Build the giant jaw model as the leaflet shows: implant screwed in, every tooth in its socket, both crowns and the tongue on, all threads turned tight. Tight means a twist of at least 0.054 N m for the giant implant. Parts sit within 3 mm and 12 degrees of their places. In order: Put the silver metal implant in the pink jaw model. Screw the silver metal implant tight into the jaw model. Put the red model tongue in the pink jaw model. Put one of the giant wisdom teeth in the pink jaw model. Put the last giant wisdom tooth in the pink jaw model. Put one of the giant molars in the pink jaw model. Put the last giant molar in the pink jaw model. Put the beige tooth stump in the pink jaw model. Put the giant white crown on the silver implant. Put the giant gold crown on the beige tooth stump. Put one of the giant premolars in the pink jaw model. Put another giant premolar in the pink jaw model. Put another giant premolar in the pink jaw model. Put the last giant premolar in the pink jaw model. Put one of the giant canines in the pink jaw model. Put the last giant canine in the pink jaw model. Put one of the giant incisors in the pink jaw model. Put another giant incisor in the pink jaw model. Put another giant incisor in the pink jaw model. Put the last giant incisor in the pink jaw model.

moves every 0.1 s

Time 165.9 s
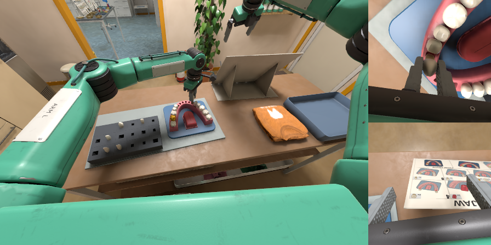C551 R565560430502591542594485529110e603523322 L510621383500600501447500415020e432558332

L499517499
L499512500
L499507500
hold
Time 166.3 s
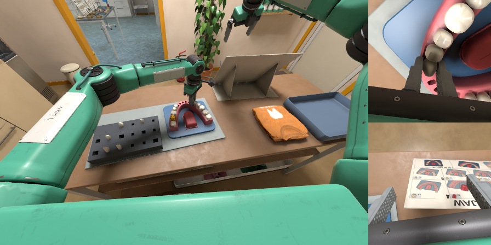C551 R565560430502591542594485529110e603523322 L510626383500600500447500415020e432562332

hold
L499499499
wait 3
L499499499500500500516
hold
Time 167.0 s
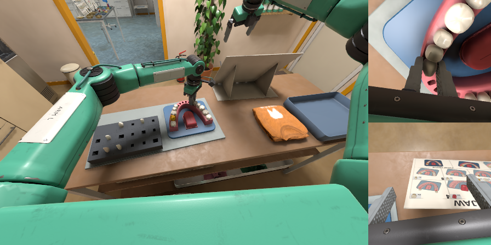C551 R565560430502591542594485529110e603523322 L510626383500600500447500415025e432562332

hold
hold
L499493499
L499479499
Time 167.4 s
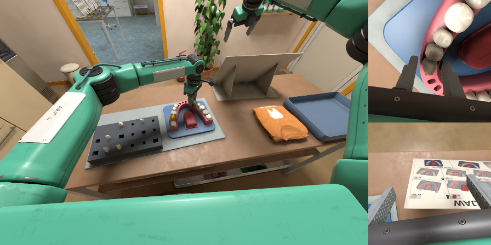C551 R565560430502591542594485529110e603523322 L509625383500600500447500415036e432561332

L492468496500498500500
L477469489500493500500
L462479483500488500500e459486495
L452491479500487500500
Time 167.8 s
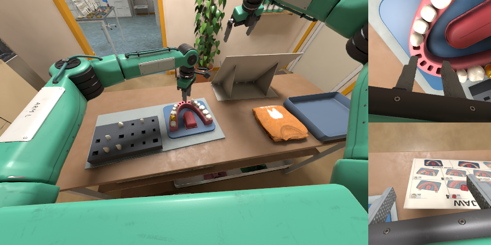C551 R565560430502591542594485529110e603523322 L499614379500600501458501409036e422555331

L449499477500487500500
L449504476499487500500
L448504477499487500500
L448504477499487500500e451500480
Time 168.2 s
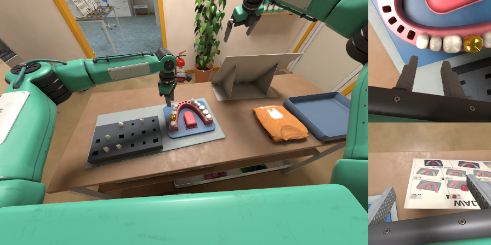C551 R565560430502591542594485529110e603523322 L478615369500600501475501403036e399555325

L448504476499487500500
L448504476499487500500
L448503477500487500500
L448504477500487500500e456501469
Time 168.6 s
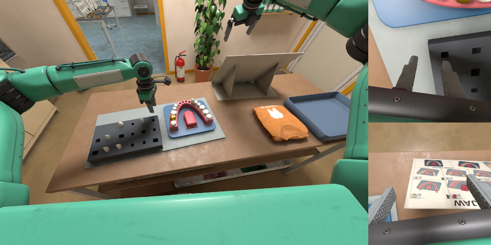C551 R565560430502591542594485529110e603523322 L456616360500600501494501400036e379555314

L448504477499487500500
L449503477499487500500
L449504477499487500500
L449503477500487500500
